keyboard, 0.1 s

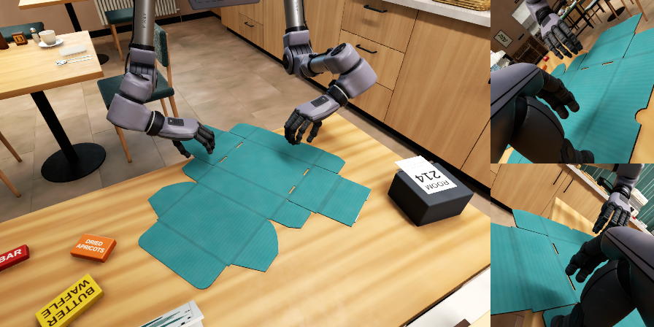R -157 524 674, 27 96 6, 93 -28 24, 51, tips 14 13 124, 23 79 125, 5 79 125, -14 79 122, -35 80 109. L 138 514 699, -24 95 -17, 93 28 24, 50, tips 15 -14 125, 23 -79 126, 5 -80 125, -14 -79 122, -35 -80 109. Base. Camera 567, -3 66 75, 100 4 0

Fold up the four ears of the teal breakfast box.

R> f1 w2 x1 L> d14 s19 k1 q1
